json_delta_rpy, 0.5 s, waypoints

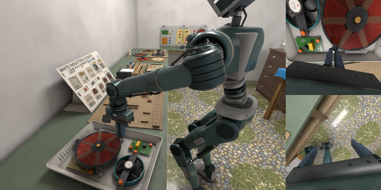R 377 -282 922, 0 0 -100, 0 -100 0, 110. L 218 582 843, -1 0 -100, 99 17 -1, 8. Base. Camera -173 859 1275, 61 -64 -47, -73 -68 -1

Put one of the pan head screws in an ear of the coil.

{"right": {"position": {"x": 0.0, "y": -0.3, "z": -0.2}}, "left": {"position": {"x": -0.2, "y": -1.3, "z": 0.0}, "rotation": {"roll": -0.7, "pitch": 0.0, "yaw": -0.1}, "grip": 0.17}}
